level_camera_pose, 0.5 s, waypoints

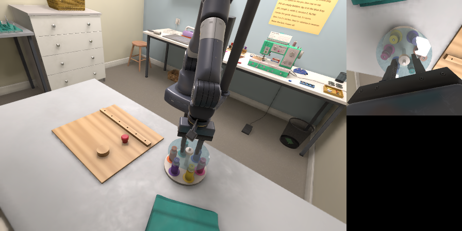R 122 451 434, 0 100 1, -100 0 6, 41. Base. Camera 546, 8 58 81, 99 -14 0
R531613358500600501400500506041 B500500500

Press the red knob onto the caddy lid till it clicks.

R529608359500600501400500507042
